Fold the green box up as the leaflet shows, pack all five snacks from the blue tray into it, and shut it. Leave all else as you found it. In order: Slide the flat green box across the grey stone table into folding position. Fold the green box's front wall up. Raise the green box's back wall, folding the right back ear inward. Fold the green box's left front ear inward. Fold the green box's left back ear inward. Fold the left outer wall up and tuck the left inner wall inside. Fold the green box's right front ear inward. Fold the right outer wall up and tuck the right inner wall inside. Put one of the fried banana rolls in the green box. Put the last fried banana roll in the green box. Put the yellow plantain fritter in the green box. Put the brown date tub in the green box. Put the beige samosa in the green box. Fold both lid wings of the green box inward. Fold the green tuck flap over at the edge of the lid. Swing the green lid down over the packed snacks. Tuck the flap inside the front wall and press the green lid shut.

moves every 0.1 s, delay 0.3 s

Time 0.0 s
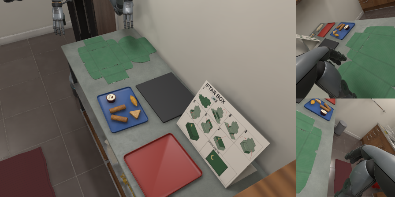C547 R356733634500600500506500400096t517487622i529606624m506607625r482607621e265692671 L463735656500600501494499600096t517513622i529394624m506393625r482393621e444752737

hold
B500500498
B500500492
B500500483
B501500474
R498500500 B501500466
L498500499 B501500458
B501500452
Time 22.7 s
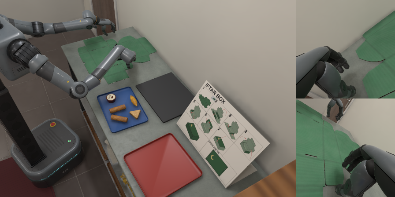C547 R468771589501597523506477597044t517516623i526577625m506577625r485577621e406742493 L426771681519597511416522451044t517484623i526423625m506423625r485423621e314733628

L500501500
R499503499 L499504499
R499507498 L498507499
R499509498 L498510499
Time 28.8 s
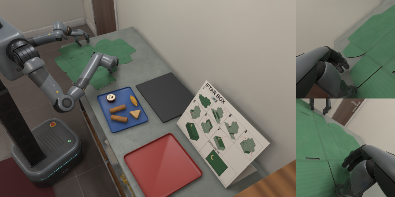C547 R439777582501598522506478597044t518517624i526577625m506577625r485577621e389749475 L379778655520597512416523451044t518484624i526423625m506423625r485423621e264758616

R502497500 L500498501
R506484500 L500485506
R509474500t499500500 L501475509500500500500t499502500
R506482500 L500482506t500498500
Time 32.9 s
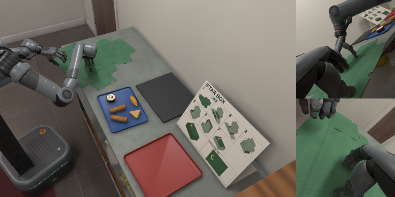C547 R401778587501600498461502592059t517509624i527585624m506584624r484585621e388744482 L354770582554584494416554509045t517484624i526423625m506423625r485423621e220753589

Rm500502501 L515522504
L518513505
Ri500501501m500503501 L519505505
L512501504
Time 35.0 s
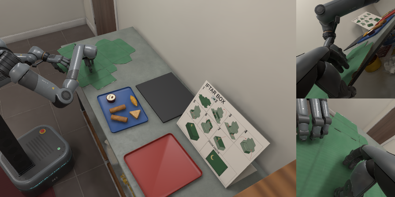C547 R401778587501600500461500592060t517508624i527585625m506585624r484585621e388744481 L363777580553584492417554513047t517486624i526423625m506423625r485423621e231757592

L521487516500488514500t499492500
L521490517500487514500t499491499
Ri500501500 L520494517500487513500t499490499
L520498517499487513500t499490499
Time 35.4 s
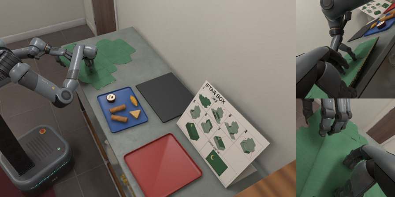C547 R401778587501600500462500592061t517508624i527586625m506585624r484585621e388744482 L369768586538593500407538499049t517488624i526423625m506423625r485423621e247761591

L520501518498487513500t499490499
L519504518497486512500e537492505
L519508518497486511500t499491499e532488511
Ri500500499 L518510519497485510500t499491499e529485515
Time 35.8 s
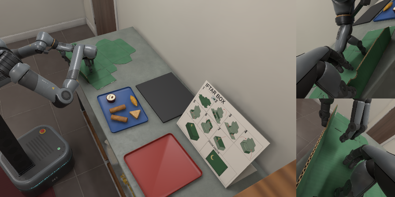C547 R401778587501600500462500592061t517508624i527586625m506586624r484585621e388744481 L376766592518598503404519480046t517486624i526423625m506423625r485423621e265760592

Ri500499500 L514509516498488508500e522487513
Rm500504502 L508505509
L498502499500497501500t500498500i500505500m500505500r500505500
L488501491500494500500t501500500
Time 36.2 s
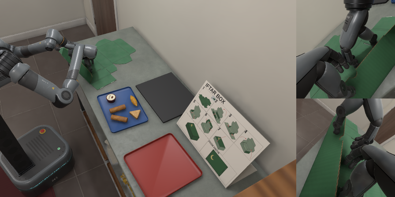C547 R401778587501600500462500592061t517508624i527586624m506586624r484585621e388744481 L383769599502600501409502459044t517483623i526423625m506423625r485423621e277755597

L482501485500492500500t501502500i500505500m500505500r500505500
L480502482500491500500i499505500m500505500r500505500e486507493
R504498498499500500500t500505500i499495500m500496501r500495500 L481504484500492500500i499505500m500505500r500505500e487505497
R509479497501500501500m500495500 L485508488500495500500i499505500m500505500r500505500e488505497
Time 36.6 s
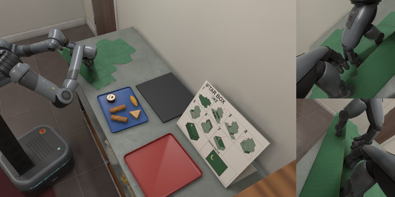C547 R401778587501600500462500592060t517508624i527585625m506585624r484585621e388744481 L380769597500600500412500452039t517483623i526427625m506427625r485427621e275757595

R520469497506501503500t500505500i500495500m500495499r500495500 L491510492i499506500m500505500r500505500
R531477495512501505500t500504500i500495500m500495499r500496500 L494511494500499501500i499506500m500505500r500505500
R538489492516501507500t500502500i500498500m500499500 L496512496i499506500m500505500r500505500
R541494492518501507500t501512498i499493499m500496499r500498500 L497514496i499506500m500505500r500505500
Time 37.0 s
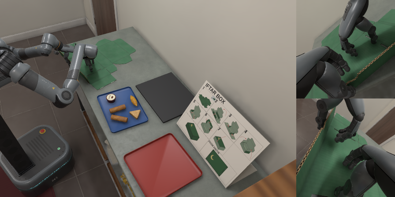C547 R404772586500600503462498592052t517512624i527581625m506581625r484581621e389743480 L373771591501600500417501444034t517484623i525434625m506433625r486433621e270759594

R542494494518501507500t500500499i500499500m500500501 L498511498i499506500m500505500r500505500
R541495494518501507500t500509499i500494500m500496500 Li499506500m500505500r500505500
R540494494518501507500t499496501i500502500m500499500 L499501500i499507500m500505500r500506500
R540495493517501507500i500502500 Lm500505499r500506500
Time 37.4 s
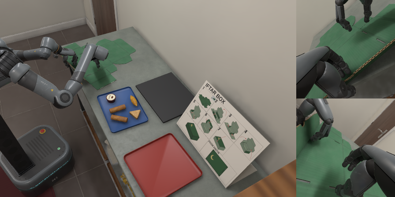C547 R420767584490596526464472589040t517520623i526575624m506578624r485578621e388743478 L371777589500600501418500443027t517483623i525441625m506439625r486439621e268760592

R537500493515501506500t500495501m500501500 Li500503499m500506500r500505500
R528511494511501504500 Lt500489499i499506497m500501499r501507500
R518514495507501502500 Lt500487499
R507508497 Lt501485499i499506498m500502499
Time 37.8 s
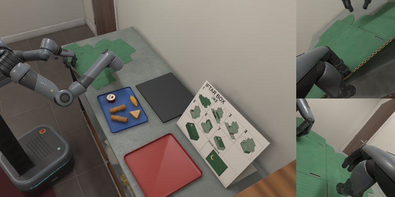C547 R437764582481584551470446579042t516518623i526576624m506576624r485578621e390742484 L371777589500600501418500443021t517484623i524447626m506446624r487446621e267760592

R502501499500500500500 Lt501490499i500506498m500504500
Lt500492499i499507497m500505499
Lt500493498i499508496m500505499
Lt500491498i499509496
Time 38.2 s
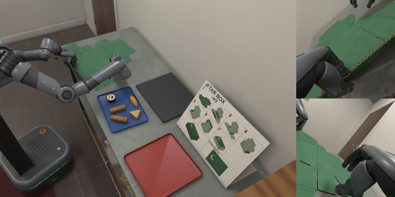C547 R443768581479578558472438573044t517517624i526576624m506577624r485578621e390742487 L371777589500600501418500443004t517471623i524453624m506448624r487452621e267760592

hold
L500499499t501489498i499510496m500502499
Lt501488497i499511495m500503499
Lt501487497i499512495m500504499
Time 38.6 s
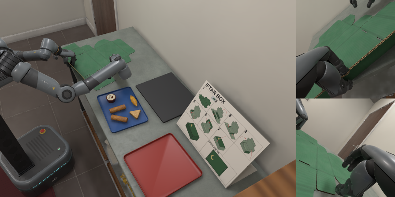C547 R444768581478579558472438574044t517517624i526576624m506577624r485578621e391742487 L371777589500600501418500443000t517470622i523453624m506453623r487452621e267760592

Lt501486496m500505498
L499500500t501484495i499512494
R499501500 L499498500t501483495i499513494m500506497
R498505499 L500487500t502482494
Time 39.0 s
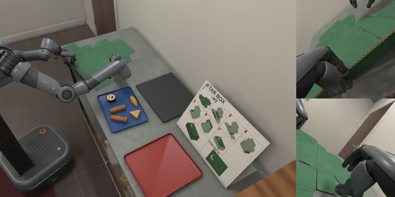C547 R444768581478579558472438574044t517517624i526576624m506577624r485578621e391742487 L371777589500600501418500443000t517469623i523453624m506454624r487452621e267760592

R497510498500501500500 L500474500
R497512498 L500468500t502480493i499514493m500507496
R497511498 L500466499e515493506
R498507498 L500467499t502478493i499515493m500508496e515488516
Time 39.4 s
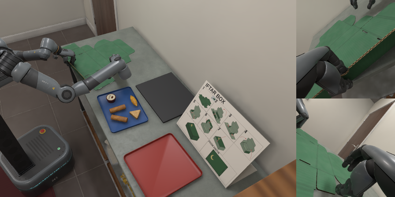C547 R443769580479579558472438574044t517517624i526576624m506577624r485578621e390743487 L371773589500600501418500443000t517468623i523453624m506454624r487452621e269760593

R498502500 L500469500t502477492m500508495e515487517
R496500505 L500481501e510493509
R493500508 L500493500t503476491i499516492m500509494e503498502
R491499510 Lt503475490i499517491
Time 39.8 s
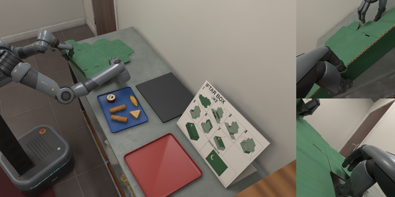C547 R442773580479579558473438574044t517517624i526576624m506577624r485578621e389744487 L371759589500600501418501443000t517468623i523453624m506454624r487452621e276755598

R491499510
R491500510 Lt503473489m500510494
R492500509 L500503500
R495500506 L500515500t504472488i498519490m500511493
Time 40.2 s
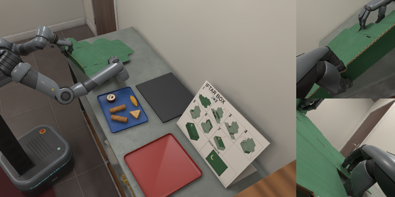C547 R439773583479579558473438574044t517517624i526576624m506577624r485578621e387745487 L371756589500600501418500443000t517467623i523453624m506454624r487452621e277755598

L499528500
R498498502496498498500 L499534500t504470487m500512492
R496495504492495496500 L500534500
R495494505491494496500 L500535500
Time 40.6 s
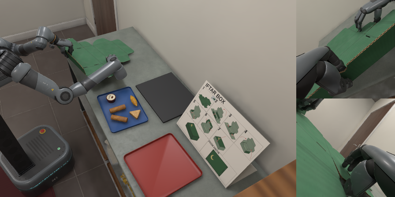C547 R436773586479579558473438574044t517516624i526576624m506577624r485578621e387746488 L371760589500600501418500443000t517467623i523453624m506454624r487452621e274756597

R495494505491493496500 L500532501
R496494505490493495500 L499520500
R495495504490494495500t500501500i500498500m500497500r500497500 L499507500
R495496504490494495500i499492500m500492500r501491500
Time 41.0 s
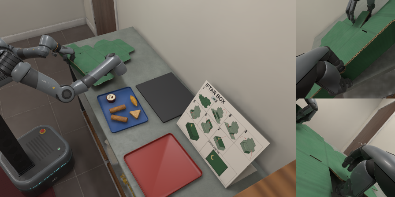C547 R435772587479585548465448578044t517516624i526576624m506577624r485578621e390742490 L371775589500600501418500443000t517467623i523453624m506454624r487452621e268758596

R496496505490494495500t500502499i499494500m500495500r501494500
R496497505490495494500t501511499i500498500m500501500
R495498504491495494500t502523496i500494499m500500499
R495498504491495494500t503533490i499487496m500495497
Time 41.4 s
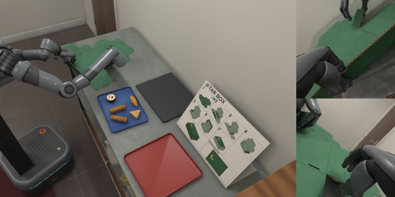C547 R433770589482593533454463580039t517516624i526572624m506572624r485572621e394737494 L371777589501600501418501443000t517467623i523453624m506455623r487452621e267759596

R496499504490495494500t503528490i499487496m500493498 Lt504470486m500513492
R496498504490495494500t503522491i499486496m500489498r500499500
R495498504491495494500t501512496m500491499r501493500
R495498503491495493500t501509497i499488497m500493499r501491500
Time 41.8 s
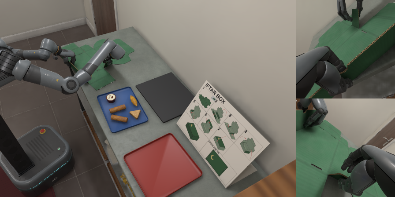C547 R431769590489598518445479581007t518542618i525561622m506569622r485571621e396734497 L371777589501600501418501443000t517467623i523453624m506455623r487452621e267759596

R496499503491495494500t501507498i499490498m500495500r501491500
R497499502494497497500t500503500i499493499m500498501r501494500
R499500501498499499500t500499501i500496499m500500501
Rt500496502i500499500m500502501r500498499
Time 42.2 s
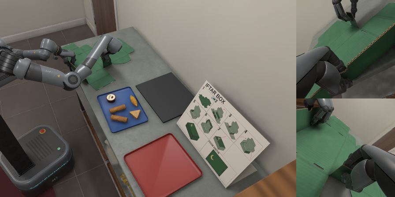C547 R429768591498600504438496578000t518546618i525560623m506561622r486563621e398730501 L371777589501600501418501443000t517467622i523453624m506455623r487452621e267759596

Rt501500500i500498499m500500499
R500501500t502512495i499493498m500496499r500496499 Li498518491m500513491
Rt504524487i499488495m500493497r500496498
Ri499488495m500494498
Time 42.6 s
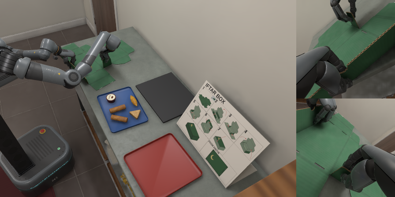C547 R429768591500600500436500577003t518541621i525559623m506562624r486559621e398730502 L371777589501600501418501443000t517467622i523453624m506455623r487452621e267759596

Rt504524488i499486494m500493498r500496498
hold
Rt504524488i499485494r500497499
Rt504524487i499484494m500492497
